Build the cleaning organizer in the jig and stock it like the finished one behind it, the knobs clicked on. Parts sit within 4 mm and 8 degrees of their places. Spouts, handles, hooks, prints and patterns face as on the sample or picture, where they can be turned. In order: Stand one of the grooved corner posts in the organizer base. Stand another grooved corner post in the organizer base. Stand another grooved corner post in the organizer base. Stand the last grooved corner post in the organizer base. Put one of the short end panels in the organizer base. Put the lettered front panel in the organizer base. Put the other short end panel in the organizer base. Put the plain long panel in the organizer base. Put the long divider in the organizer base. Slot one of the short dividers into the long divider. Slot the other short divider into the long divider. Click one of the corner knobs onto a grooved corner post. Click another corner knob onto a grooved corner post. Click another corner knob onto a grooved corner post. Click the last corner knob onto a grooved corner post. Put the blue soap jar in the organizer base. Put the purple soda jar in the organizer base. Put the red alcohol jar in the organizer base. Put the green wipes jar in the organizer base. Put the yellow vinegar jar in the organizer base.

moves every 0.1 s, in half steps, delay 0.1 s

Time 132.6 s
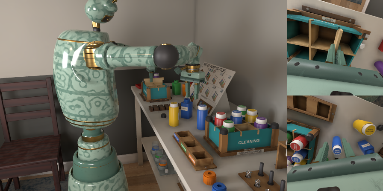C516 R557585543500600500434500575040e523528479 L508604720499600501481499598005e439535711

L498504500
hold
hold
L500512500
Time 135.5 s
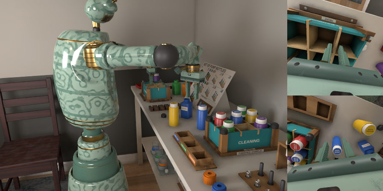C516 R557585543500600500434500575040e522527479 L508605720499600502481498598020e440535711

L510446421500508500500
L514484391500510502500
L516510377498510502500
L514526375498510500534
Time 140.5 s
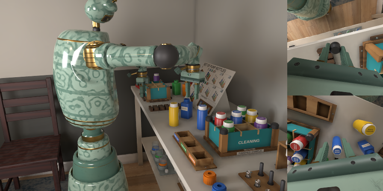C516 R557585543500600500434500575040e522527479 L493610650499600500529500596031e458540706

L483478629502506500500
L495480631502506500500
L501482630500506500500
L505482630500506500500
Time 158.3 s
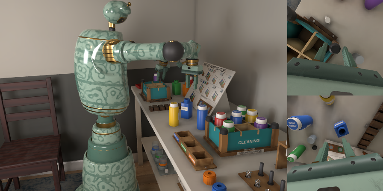C516 R564586590499600500434500575040e528526524 L528604744482595524581500559045e466536754

L496418499
L496428499
L496452499
L496476499
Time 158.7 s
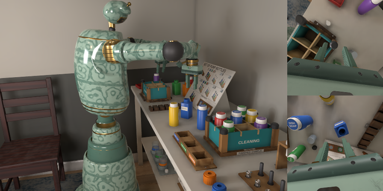C516 R564585590500600500434500575040e528526524 L528588744482595524581500559045e465529755

hold
hold
hold
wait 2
B499498506
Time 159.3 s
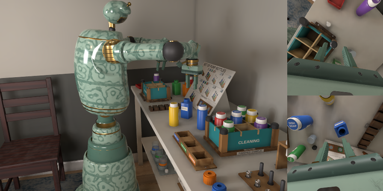C516 R564586590499600500434500575040e528526524 L527585744482595524581500559045e465528755

B498494516
B496489528
B494485539
B493481549
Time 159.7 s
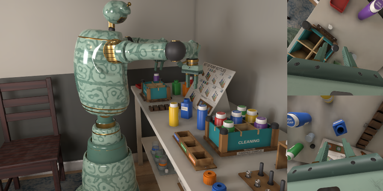C516 R565586594499600500431500572040e532526526 L522586746481595523578501562045e459528754

B492478558
B491475566
B487472576
B487470580
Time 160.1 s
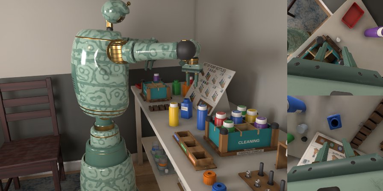C516 R567585603499600501420499560040e545526535 L500584746477595521567500574045e437528747

B489471579
B491470579
B491469578
B491469576
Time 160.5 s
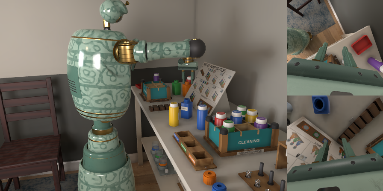C516 R564586625500600499408500540040e560526554 L464586747473595514548501588045e404529730

B491472572
B492475565
B492478557
B493481549
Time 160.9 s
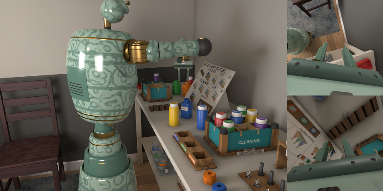C516 R560586638500600500402500521040e570526570 L439585739471595509530500595045e380529709

B494485539
B496490528
B498494516
hold
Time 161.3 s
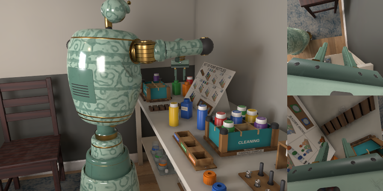C516 R555586647500600500400500508040e574526580 L422585731470595505517500599045e368529695

hold
hold
hold
R503498476498494500514 L496502499
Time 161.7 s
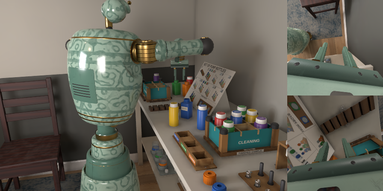C516 R555586648500600500400500506040e574526581 L419585730470595504515500599045e368529694

R511496449496488499500
R522492416494478499500
R530490391492470499500
R537490374490466499500
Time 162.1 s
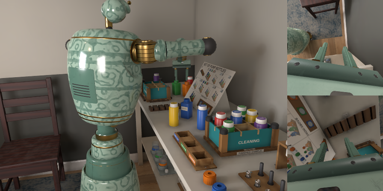C516 R558585638500600497400500498054e576525572 L419585730470595504515500599045e368529694

R541488369490464499500
R547488371490464499500
R557488375488466498500
R566488380488468496500
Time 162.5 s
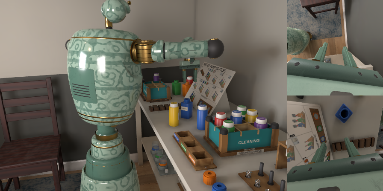C516 R566583615502600493403501475054e578526546 L419585730470595504515500599045e368529694

R577488388490468497500
R588488396490470497500
R597488401491472495500
R604490410493474495500
